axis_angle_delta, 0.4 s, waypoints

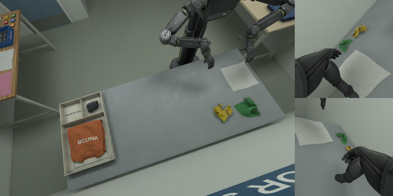R 437 -169 202, 4 2 -100, 91 42 5, 46, tips 13 11 104, 18 69 106, 3 68 105, -10 69 102, -23 71 92. L 458 142 202, 5 -1 -100, -99 14 -5, 81, tips 13 24 95, 18 -103 96, 3 -104 96, -10 -103 94, -24 -100 76. Base. Camera 948 -782 1187, -35 4 -93, 28 96 -7

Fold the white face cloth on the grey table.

right position: 0.0 -0.1 0.0; gripper: 4.6; thumb: 0.0 0.0 0.0; middle: 0.0 0.0 0.0; ring: 0.0 0.0 0.0; little: 0.0 0.0 0.1
left position: 0.0 -0.1 0.0; rotation: -0.09 0.68 0.73 0.9; thumb: 0.0 0.0 0.0; index: 0.0 0.0 0.0; middle: 0.0 0.0 0.0; ring: 0.0 0.0 0.0; little: 0.0 0.0 0.0
base: 0.3 6.0 -0.1
